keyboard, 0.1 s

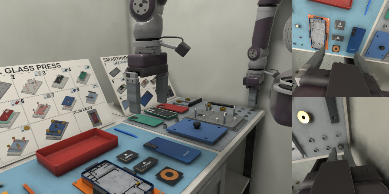R 478 282 915, 1 100 3, 65 -3 76, 26. L 3 147 504, -1 100 1, 65 0 76, 94. Base. Camera 322, -1 25 97, 100 4 0

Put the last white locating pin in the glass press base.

R> f4
